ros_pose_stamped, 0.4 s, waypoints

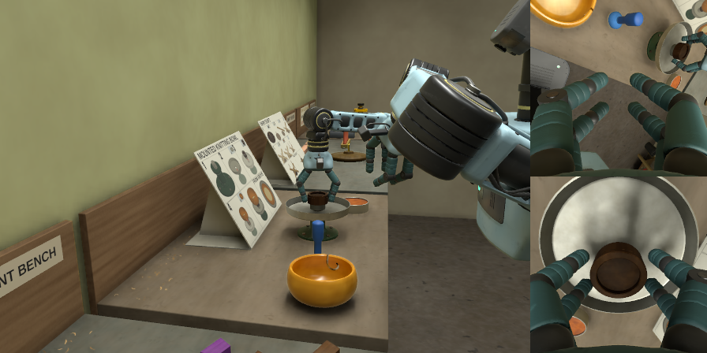R 490 -333 116, 0 0 -100, 98 18 0, 60, tips 19 -38 131, 19 38 131, -19 38 131, -19 -38 131. L 323 -12 263, 27 -46 -85, 42 -74 53, 22, tips 18 19 131, 19 -19 132, -19 -19 131, -19 19 131. Camera 353 933 482, 22 -95 -23, -98 -22 -2
right_pose: {position: {x: 0.4897, y: -0.3326, z: 0.1162}, orientation: {x: 0.639, y: 0.769, z: 0.000, w: 0.000}}
right_gripper: {position: 0.0598}
right_thumb: {thumb_x: 0.0186, thumb_y: -0.0377, thumb_z: 0.1309}
right_index: {index_x: 0.0186, index_y: 0.0383, index_z: 0.1308}
right_middle: {middle_x: -0.0186, middle_y: 0.0385, middle_z: 0.1309}
right_ring: {ring_x: -0.0186, ring_y: -0.0384, ring_z: 0.1308}
left_pose: {position: {x: 0.3229, y: -0.0123, z: 0.2627}, orientation: {x: 0.929, y: 0.246, z: 0.075, w: 0.265}}
left_gripper: {position: 0.0216}
left_thumb: {thumb_x: 0.0183, thumb_y: 0.0191, thumb_z: 0.1311}
left_index: {index_x: 0.0186, index_y: -0.0187, index_z: 0.1315}
left_middle: {middle_x: -0.0186, middle_y: -0.0189, middle_z: 0.1306}
left_ring: {ring_x: -0.0186, ring_y: 0.0188, ring_z: 0.1312}

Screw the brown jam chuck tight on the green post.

right_pose: {position: {x: 0.4894, y: -0.3319, z: 0.1154}, orientation: {x: 0.646, y: 0.763, z: 0.000, w: -0.001}}
right_gripper: {position: 0.0454}
right_thumb: {thumb_x: 0.0186, thumb_y: -0.0293, thumb_z: 0.1309}
right_index: {index_x: 0.0186, index_y: 0.0305, index_z: 0.1308}
right_middle: {middle_x: -0.0186, middle_y: 0.0307, middle_z: 0.1309}
right_ring: {ring_x: -0.0186, ring_y: -0.0306, ring_z: 0.1308}
left_thumb: {thumb_x: 0.0183, thumb_y: 0.0196, thumb_z: 0.1314}
left_index: {index_x: 0.0186, index_y: -0.0186, index_z: 0.1316}
left_middle: {middle_x: -0.0186, middle_y: -0.0192, middle_z: 0.1307}
left_ring: {ring_x: -0.0186, ring_y: 0.0195, ring_z: 0.1313}
